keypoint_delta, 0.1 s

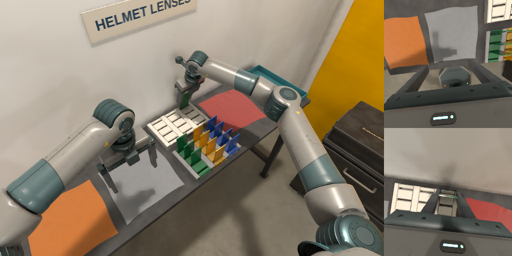R -30 743 820, -22 94 27, 77 0 64, 51. L -170 641 356, 0 100 0, 77 0 64, 128. Base. Camera 829, 1 76 65, 100 -1 0

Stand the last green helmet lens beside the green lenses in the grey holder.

R500498500504500503497500498 L500500500 B500500500
